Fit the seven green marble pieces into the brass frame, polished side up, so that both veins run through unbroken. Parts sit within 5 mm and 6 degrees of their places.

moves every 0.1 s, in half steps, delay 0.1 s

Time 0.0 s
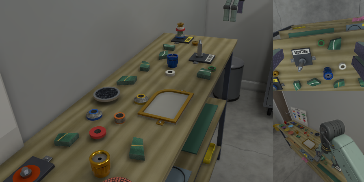C529 R597574516500600500444500417120e662556562

hold
B501501500
B503505500
B505511500
B508517500
B510522500
B513527500
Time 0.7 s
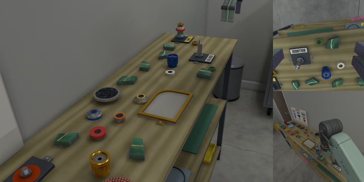C529 R594574514500600500444500417120e658556559

B515532500
B518536500
B519539500
B520542500
B521543500
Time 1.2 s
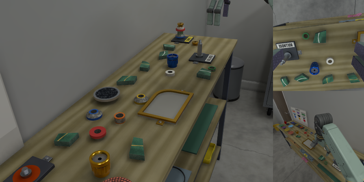C529 R578574505500600500444500417120e642556550

B522545500
B522545500
B522546500
B521544500
B520542500
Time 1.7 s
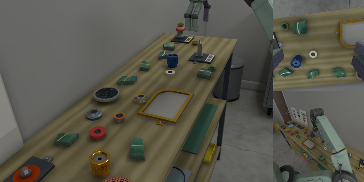C529 R556574492500600500444500417120e620556537

B519539500
B518537500
B516534500
B514529500
B512524500
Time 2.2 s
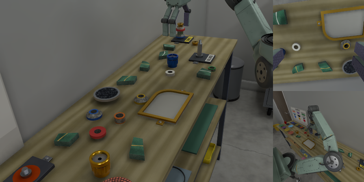C529 R536574480500600500444500417120e601556526

B510519500
B507514500
B504508500
hold
hold
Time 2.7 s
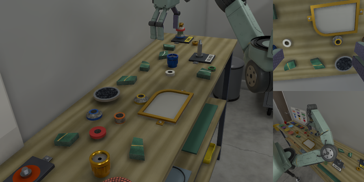C529 R527574475500600500444500417120e592556521

R498500499500502500460
R492500494500506500460
R480502484500518500460
R468504473500530500460
R448506459500546500460
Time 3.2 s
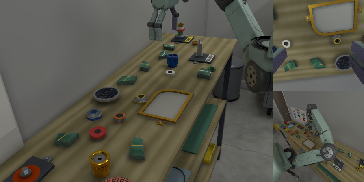C529 R526574474500600500439500420108e591554520

R433508446500560500460e441472466
R423510439500568500466e411496470
R416514432499576502500e392512469
R416518432501576503500e397516463
R414520431501578503500e403514455
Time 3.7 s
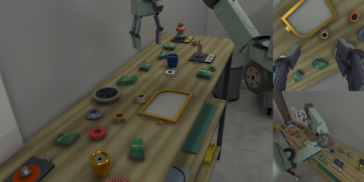C529 R508576461501600500408501462062e574550512

R414524431499578502500e409512449
R414524431499578502500e412516444
R414526431501578503500e419510437
R414528431501576503500e424512433
R414530431501578503500e427516430
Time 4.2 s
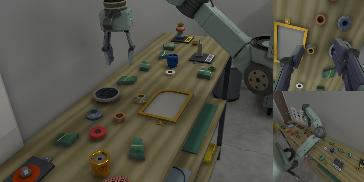C529 R486582443501600500405501530056e550553498

R414538431499578502500e433518425
R411550431499578502500
R413564433501578503500
R416578432501576503500
R418588436499574502500
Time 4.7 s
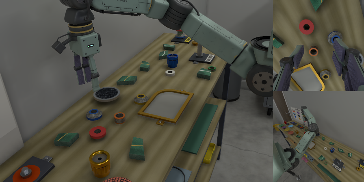C529 R464593425501600500446500584056e533558477

R425588443499566502500
R436584451501556503500
R458568466501538503500
R475550480501522503500
R487530494499510502500
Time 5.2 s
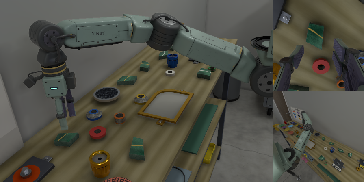C529 R447614412501600500496500600056e522568460

R495516497499504502500
R498506499
R500502500
hold
hold
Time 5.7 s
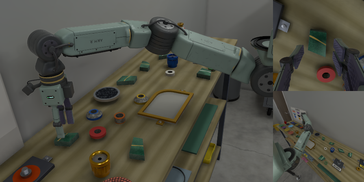C529 R446618411500600500501500600056e521570459

R497508498
R492516497
R492528497
R491534499
R496528499
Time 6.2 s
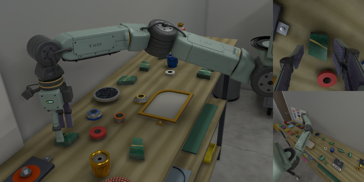C529 R445622410500600500501500600056e520572458

R498518499
R500506500
hold
hold
R500500500500500500481
hold
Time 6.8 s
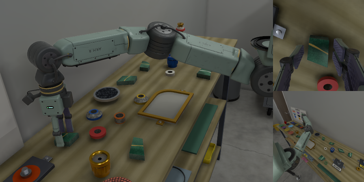C529 R444625410500600500501500600056e519574459

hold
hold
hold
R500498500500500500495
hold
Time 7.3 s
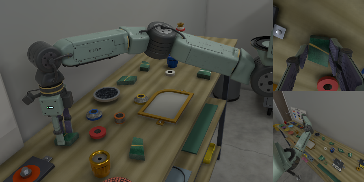C529 R444625410500600500501500600040e519574459

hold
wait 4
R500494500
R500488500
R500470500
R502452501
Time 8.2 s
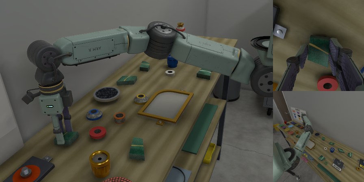C529 R444624410500600500501500600040e520573458

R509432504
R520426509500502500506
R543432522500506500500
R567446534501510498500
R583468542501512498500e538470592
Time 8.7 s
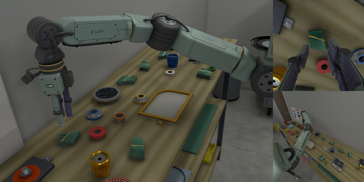C529 R448608412499600500502500600037e523566460

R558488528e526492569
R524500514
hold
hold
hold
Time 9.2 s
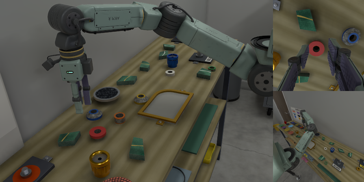C529 R460604418500600501508499600037e528562473

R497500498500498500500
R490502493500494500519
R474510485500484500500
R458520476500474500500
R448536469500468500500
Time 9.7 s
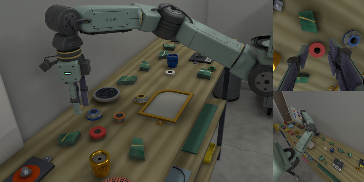C529 R457605417500600500502500600041e527563470

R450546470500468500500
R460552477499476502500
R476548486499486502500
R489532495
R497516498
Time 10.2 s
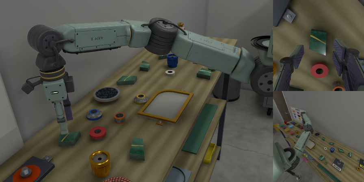C529 R447616410501600500480500598056e520571459

R500506500
hold
hold
hold
R500506500
R498514499
